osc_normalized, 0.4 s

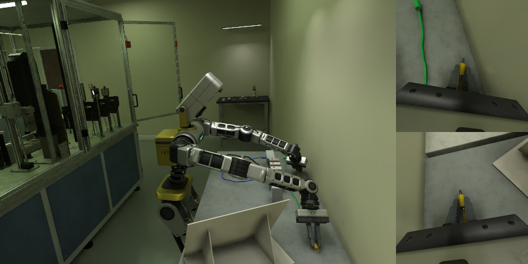R 607 -418 16, 4 -64 -77, -100 -6 0, 12. L 668 269 16, 28 58 -77, 90 -44 0, 12. Base. Camera 375 -1291 704, -20 94 -27, 98 19 -7

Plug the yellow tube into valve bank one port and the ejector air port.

[-0.002, 0.074, 0.328, 0.000, 0.000, 0.000, 1.00, -0.002, -0.009, 0.334, 0.000, 0.000, 0.000, 1.00, 0.000, 0.000, 0.000]
